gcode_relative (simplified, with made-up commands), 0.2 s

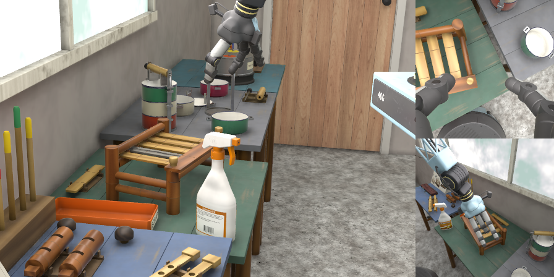R 453 -469 292, 23 -34 -91, -71 -70 8, 77, tips 0 -58 176, 30 125 157, 0 42 178, -30 125 157. Camera 698 1229 654, -12 -94 -31, -99 11 3

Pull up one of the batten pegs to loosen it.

G91 G1 X2.3 Y6.8 Z-24.5 A3.5 B3.7 C6.2 S58.5
M100 (thumb) 0.0 4.3 0.0
M100 (middle) 0.0 -6.3 0.0
